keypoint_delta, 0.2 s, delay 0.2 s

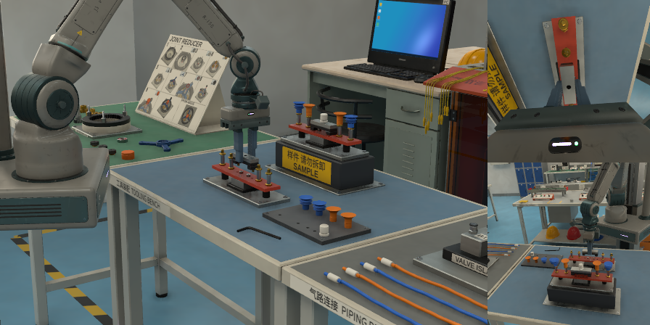R 2 501 1877, 0 100 -2, -85 -1 -53, 24. Base. Camera 591, 0 27 96, 100 0 0

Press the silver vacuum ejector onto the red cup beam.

R499510499481501488521501513 B500500500
